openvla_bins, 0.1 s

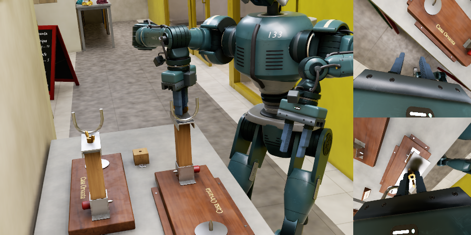R 14 -23 1244, 6 94 34, 56 -32 77, 17. L 292 82 1096, -21 97 12, -63 -23 74, 40. Base. Camera 1477, -6 -94 -34

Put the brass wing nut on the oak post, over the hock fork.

127 128 128 131 170 144 0 128 128 128 128 128 128 92 128 128 128
